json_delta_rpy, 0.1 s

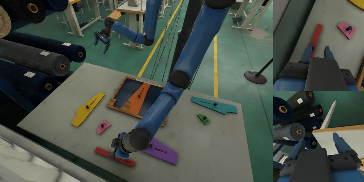R 437 -421 128, 43 -25 -87, -33 85 -41, 94. L 685 340 58, 40 -36 -85, -66 -75 1, 42. Base. Camera 680 545 684, -34 -55 -76, -85 53 -1

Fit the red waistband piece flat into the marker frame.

{"left": {"position": {"x": 5.1, "y": 4.5, "z": -1.9}, "rotation": {"roll": 0.2, "pitch": 0.0, "yaw": 0.7}}}
